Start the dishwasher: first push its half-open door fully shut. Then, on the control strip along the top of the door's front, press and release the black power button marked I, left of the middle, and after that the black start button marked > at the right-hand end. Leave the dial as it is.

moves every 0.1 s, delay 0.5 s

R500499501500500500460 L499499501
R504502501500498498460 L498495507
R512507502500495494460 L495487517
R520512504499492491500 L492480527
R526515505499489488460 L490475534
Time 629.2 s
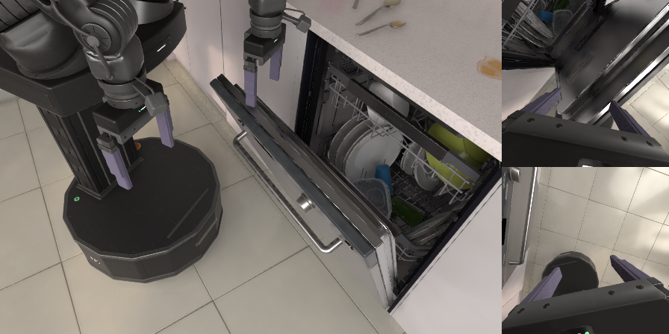C548 R454626364500600500450500413110e392502377 L511633431500600500450500413110e482506485

R530516505499488487460 L489473537
R531517505499488486460 L489473538
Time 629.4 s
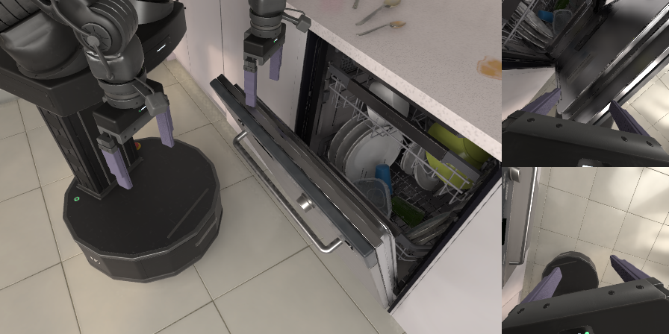C548 R454626364500600500451500413110e392502377 L510633431500600500450500413110e482506485

R531517505499487486460 L489473538
R531516505499487486460 L489473538
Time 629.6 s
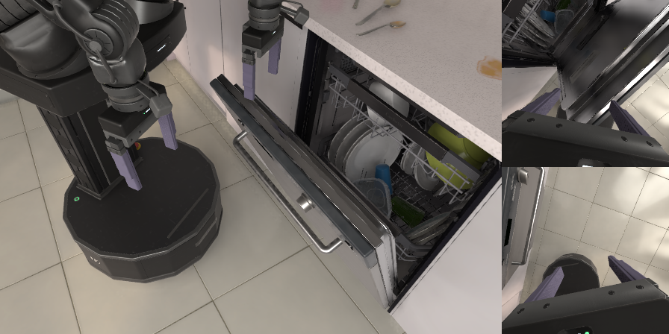C548 R458629365505600500455503411097e393502376 L509630436500600500450500413110e480504488

R532515505499488486460 L489473537
R532515506499488486460 L489474536
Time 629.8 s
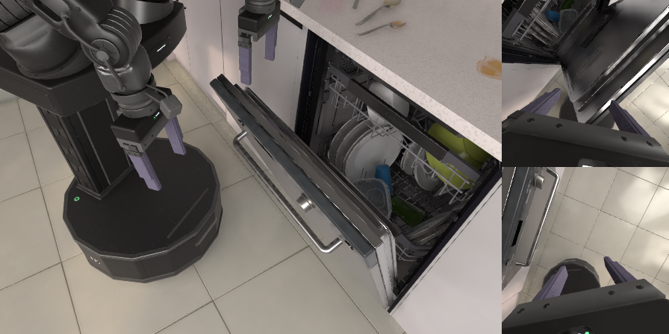C548 R464632366514599500463506407079e395504373 L507624443500600500450500413110e476501496

R532515506499487486462 L491478531
R531515507499487486500 L493484523
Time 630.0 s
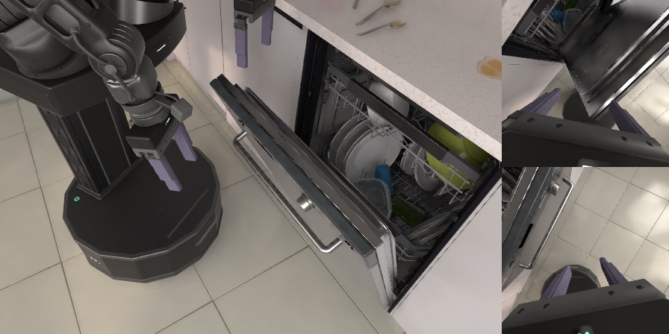C548 R471636367524597502473508404061e398506370 L505618451500600499450500413110e470497505

R532514507499488485500 L496490513
R532512507499488485500 L498496506
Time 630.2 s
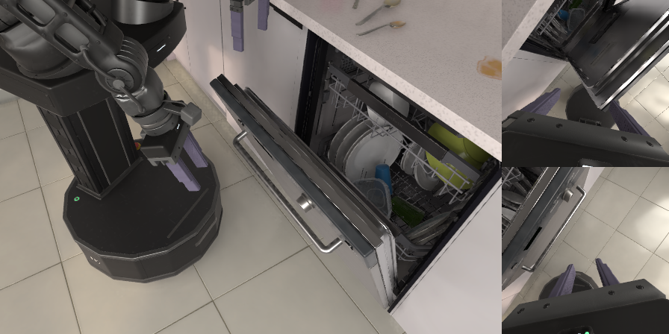C548 R478640368533594504483510402043e401510367 L503612460500600499450500413110e464496514

R532511508499488486500e525522494
R532511509499488486500
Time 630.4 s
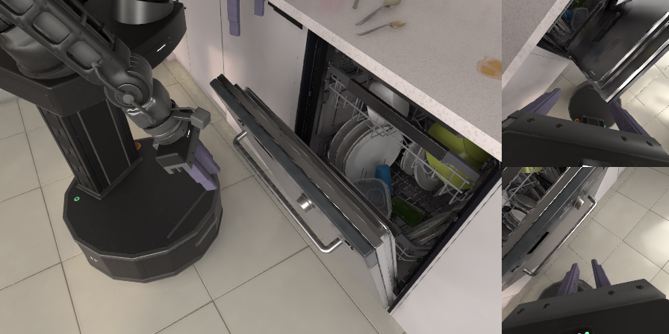C548 R485644369542590507494510401025e405513364 L501607467500600499450500413110e456495522

R532509511499488486500
R531507512499488487500
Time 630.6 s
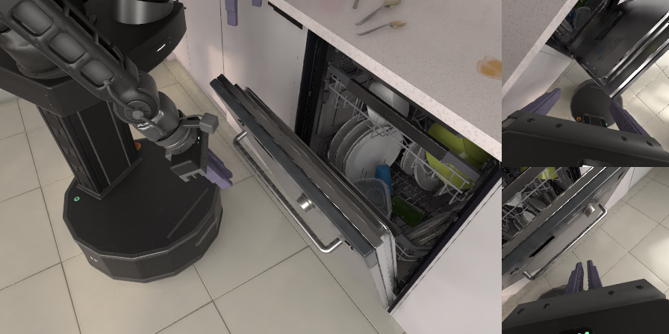C548 R492647371550586511504510401007e410517362 L500604471500600499450500413110e451496528

R527503512499490489500
R522501511499494493500
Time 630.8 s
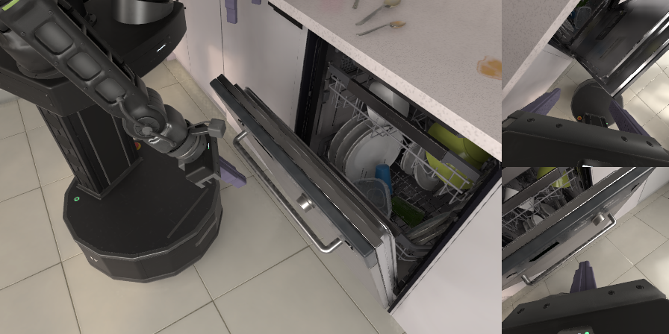C548 R500650372558580515515508401000e416521361 L499603472500600500450500413110e450496529

R518498511500497496500
R516495510500498497500
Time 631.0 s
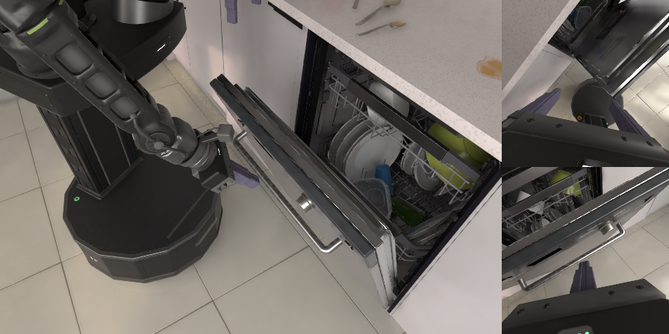C548 R507653374564574521525506403000e421527359 L499603472500600500450500413110e450496528

R519491511501499497500
R528486517502498496500
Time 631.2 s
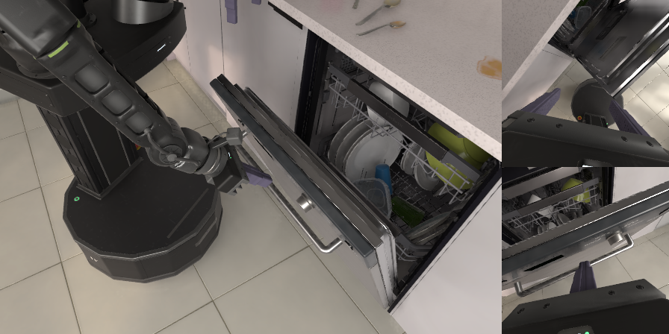C548 R514654377569568526534502406000e424533357 L499603472500600500450500413110e450496528

R536482522502498495500
R540481525503498495500
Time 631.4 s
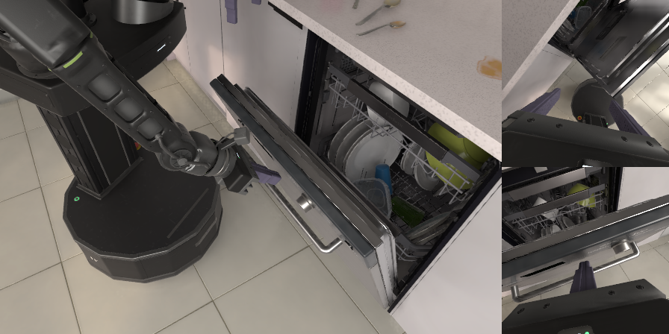C548 R518654379570565529537500407000e427537356 L499603472500600500450500413110e450496528

R543481527503497494500
R543483527503497494500
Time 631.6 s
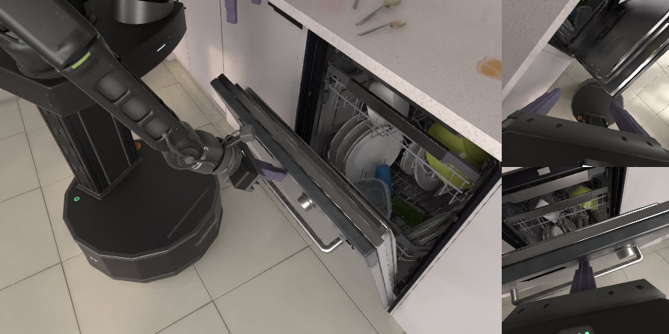C548 R521653381571564530538500408000e428538357 L499603472500600500450500413110e450496528

R542484527503497494500
R542485527503497494500
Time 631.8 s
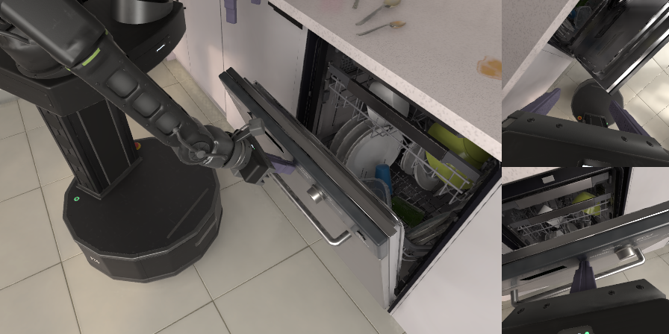C548 R527650385573561532540500408000e430538358 L499603472500600500450500413110e450496528

R543487528503497494500
R542489528503497494500
